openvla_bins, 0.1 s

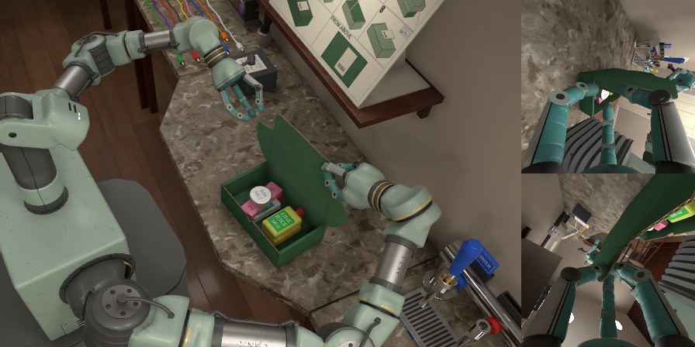R 151 -5 1080, -52 -30 80, -80 49 -34, 0, tips 0 -9 146, 5 4 146, -5 3 146. L -22 -159 1285, 55 82 12, 75 -43 -50, 33, tips 0 25 146, 21 -13 147, -21 -12 146. Base. Camera 1075, 7 -63 -77

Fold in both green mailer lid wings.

127 129 128 134 134 123 67 128 128 128 128 128 128 128 128 128 128 128 128 128 128 128 61 128 128 128 128 128 128 128 128 128 128 128 128
